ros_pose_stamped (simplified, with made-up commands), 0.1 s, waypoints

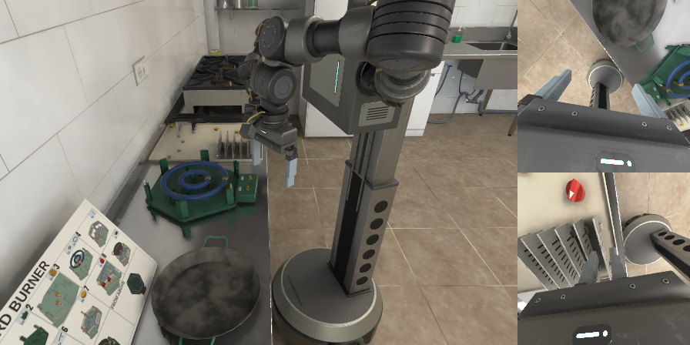R 235 -465 111, 0 0 -100, -96 29 0, 22. L 418 324 383, 0 0 -100, 38 -93 0, 110. Base. Camera 622 927 790, -23 -81 -54, -96 28 -1
right_pose: {position: {x: 0.2348, y: -0.4652, z: 0.1107}, orientation: {x: -0.594, y: 0.805, z: 0.001, w: 0.000}}
right_gripper: {position: 0.0217}
left_pose: {position: {x: 0.4176, y: 0.3240, z: 0.3831}, orientation: {x: 0.981, y: 0.192, z: -0.001, w: 0.000}}
left_gripper: {position: 0.1100}
base: {forward: 0.0000, left: 0.0000, turn_left: 0.000}

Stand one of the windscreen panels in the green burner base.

right_pose: {position: {x: 0.2341, y: -0.4643, z: 0.1076}, orientation: {x: -0.594, y: 0.805, z: 0.001, w: 0.000}}
left_pose: {position: {x: 0.4181, y: 0.3244, z: 0.3825}, orientation: {x: 0.982, y: 0.188, z: -0.001, w: 0.003}}
